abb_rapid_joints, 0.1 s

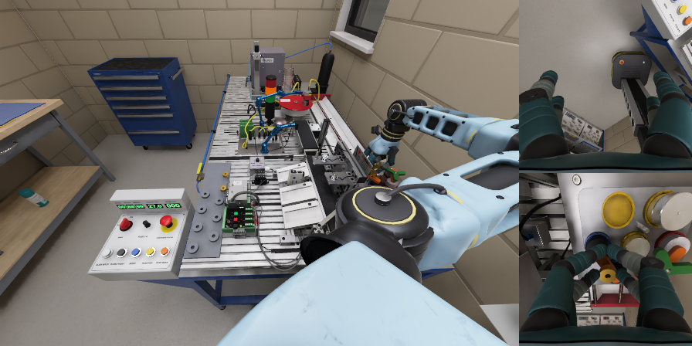R joints 73 127 -90 86 -78 77 -88, 135 -693 115, 0 0 -100, -70 -72 0, 0, tips 19 -5 130, 19 8 131, -19 21 131, -19 -15 131. L joints 115 72 -86 116 -70 111 -43, 379 300 304, 0 0 -100, 0 -100 0, 112, tips 19 66 131, 19 -66 131, -19 -66 131, -19 66 131. Torso joints 749. Base. Head -46 46. Camera 108 -59 570, 49 -50 -72, -72 -70 0
T_ROB_R: MoveAbsJ [72.5,127.1,-90.1,86.0,-78.2,76.9,-88.4], vmax, fine, tool0;
T_ROB_R: g_MoveTo 0.0;
T_ROB_R: Set_thumb [18.9,-4.9,130.4];
T_ROB_R: Set_index [18.6,8.5,130.7];
T_ROB_R: Set_middle [-18.6,21.2,131.0];
T_ROB_R: Set_ring [-18.6,-15.1,131.1];
T_ROB_L: MoveAbsJ [114.9,72.3,-85.9,115.7,-70.1,111.4,-42.6], vmax, fine, tool0;
T_ROB_L: g_MoveTo 111.7;
T_ROB_L: Set_thumb [18.6,66.1,131.0];
T_ROB_L: Set_index [18.6,-66.1,131.0];
T_ROB_L: Set_middle [-18.6,-66.1,131.0];
T_ROB_L: Set_ring [-18.6,66.1,131.0];
Set_torso [749.0];
Set_base [0.0,0.0,0.0];
Set_head [-45.8,45.8];

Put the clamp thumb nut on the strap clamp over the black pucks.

T_ROB_R: MoveAbsJ [72.5,127.1,-90.3,86.1,-78.2,76.7,-88.3], vmax, fine, tool0;
T_ROB_R: Set_thumb [18.9,-4.9,129.4];
T_ROB_R: Set_index [18.6,6.5,129.7];
T_ROB_R: Set_middle [-18.6,15.5,129.3];
T_ROB_R: Set_ring [-18.6,-11.0,130.0];
